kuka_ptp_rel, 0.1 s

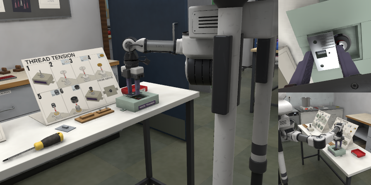R joints 74 91 -85 104 -88 95 127, 703 -190 915, 0 -1 -100, -99 12 0, 43. Torso joints 619. Camera -114 725 1259, 63 -73 -28, -77 -63 -7

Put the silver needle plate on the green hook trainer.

PTP_REL {A1 0.03, A2 -0.14, A3 -0.20, A4 -0.05, A5 -0.19, A6 -0.16, A7 -0.10}
GRIP(33.7)
